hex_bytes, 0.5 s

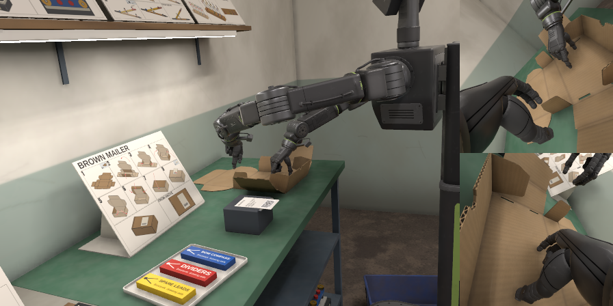R 159 504 1589, 0 100 0, -90 0 -43, 48, tips 13 -2 104, 12 81 105, 5 37 63, -8 34 56, -18 33 50. L -13 394 1455, -10 99 12, -25 9 -96, 40, tips 12 -8 104, 20 -61 105, 5 -61 105, -8 -34 55, -17 -33 50. Base. Camera 517, -2 24 97, 100 9 0

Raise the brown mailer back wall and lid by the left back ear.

7FA7FE80380080080095E8008008008008008008008008008008008008008008007A7653A647927C68CEA9E8007BA80180081580280080F8017F48097F97FE8007F2800800800
